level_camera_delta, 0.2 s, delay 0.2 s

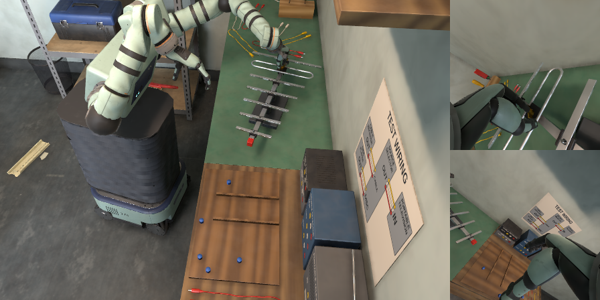R -98 681 842, 0 100 0, 95 0 -31, 81, tips 13 -10 103, 18 89 104, 3 90 105. L 234 985 1325, 0 100 0, -62 0 -78, 8, tips 12 -24 105, 13 -54 105, 5 -37 63. Base. Camera 1134, 0 76 65, 100 1 0

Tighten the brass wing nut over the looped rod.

R500500500t500500500i500500500 L506500522501467500499t500500499i500500500m500500500 B500500500
